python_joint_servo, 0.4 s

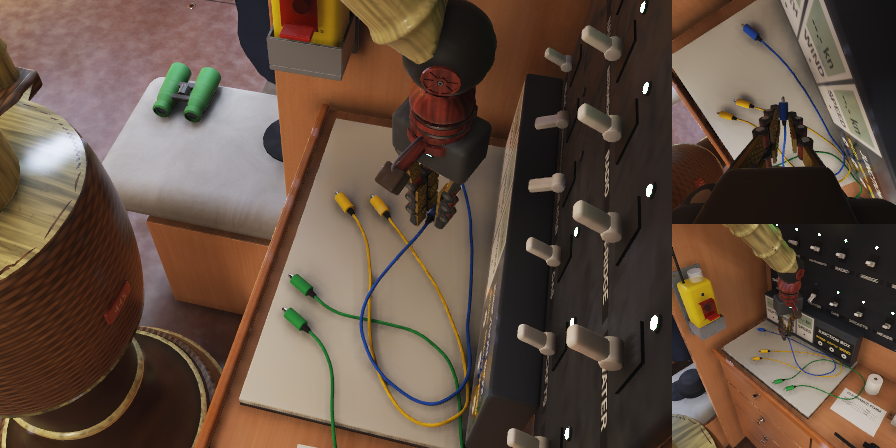R joints -12 16 29 91 11 40 -65, 599 157 988, 4 14 -99, 93 -36 -1, 14. Torso joints 260. Camera 638 -366 1648, -18 57 -80, 95 30 0
arm.servo_j([-0.208, 0.280, 0.501, 1.595, 0.198, 0.704, -1.142])
arm.gripper.move(0.014)
torso.move(0.260)

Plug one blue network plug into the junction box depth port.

arm.servo_j([-0.079, 0.251, 0.512, 1.647, 0.127, 0.613, -0.613])
arm.gripper.move(0.000)
